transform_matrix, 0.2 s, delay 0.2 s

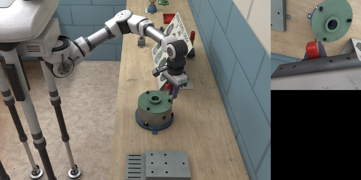R 749 -122 182, 1 0 -100, -52 85 0, 17. Base. Camera 610 -1055 957, -2 78 -63, 100 2 0
matrix: -0.852 -0.524 0.006 0.749 -0.524 0.852 0.002 -0.122 -0.006 -0.001 -1.000 0.182; gripper: 0.017
base: 0.000 0.000 0.000

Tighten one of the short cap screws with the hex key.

matrix: -0.679 -0.734 0.002 0.743 -0.734 0.679 0.002 -0.081 -0.003 0.000 -1.000 0.175; gripper: 0.000
